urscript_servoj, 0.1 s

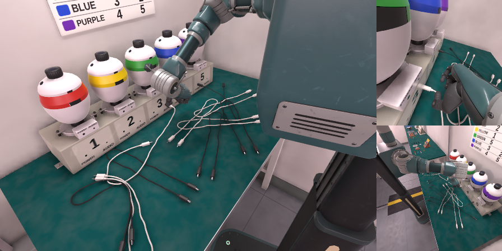R joints 83 45 -125 107 -130 96 12, 470 -299 69, 38 -17 -91, -32 -95 5, 16, tips 17 26 106, 17 69 107, 7 44 68, -10 41 60, -22 40 54. Torso joints 773. Base. Camera 92 348 538, 34 -70 -62, -91 -41 -3
servoj([1.4483, 0.7784, -2.1850, 1.8626, -2.2613, 1.6680, 0.2147])
rq_move(214)
set_thumb([0.017, 0.026, 0.106])
set_index([0.017, 0.069, 0.107])
set_middle([0.007, 0.044, 0.068])
set_ring([-0.010, 0.041, 0.060])
set_little([-0.022, 0.040, 0.054])
set_torso([0.773])
set_base([0.000, 0.000, 0.0000])

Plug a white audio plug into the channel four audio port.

servoj([1.4097, 0.7702, -2.0805, 1.9045, -2.0552, 1.8237, 0.4575])
set_thumb([0.017, 0.025, 0.106])
set_index([0.018, 0.068, 0.108])
set_middle([0.006, 0.044, 0.074])
set_ring([-0.010, 0.041, 0.062])
set_little([-0.021, 0.040, 0.057])
set_base([0.000, 0.000, 0.0004])
